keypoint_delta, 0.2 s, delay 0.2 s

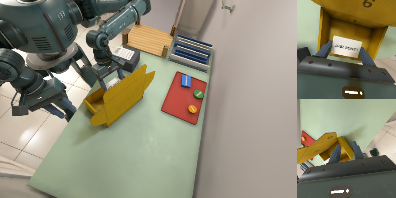R -222 494 226, 40 91 -12, -87 33 -36, 36. L -92 568 411, 22 96 -20, -68 0 -74, 83. Base. Camera 1554, 10 85 51, 99 -12 0

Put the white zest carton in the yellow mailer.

R500500500 L460576459502500503496501496 B500500500
